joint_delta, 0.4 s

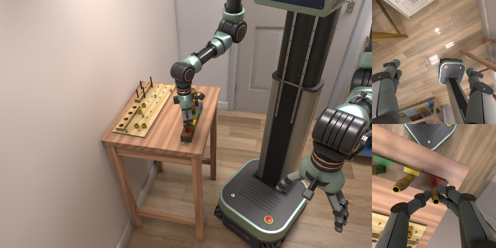R joints -14 5 97 8 -82 -54, 343 -255 89, 3 4 -100, 58 81 5, 10, tips 0 -14 146, 12 13 147, -12 15 147. L joints 22 15 86 15 -108 89, 524 335 268, 0 0 -100, 0 -100 0, 126, tips 0 75 145, 12 -74 147, -12 -74 147. Torso joints 938. Base. Camera 972 410 850, -52 -56 -65, -69 72 -6

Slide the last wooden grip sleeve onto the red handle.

R499502503501497501499t500500500 B500500500
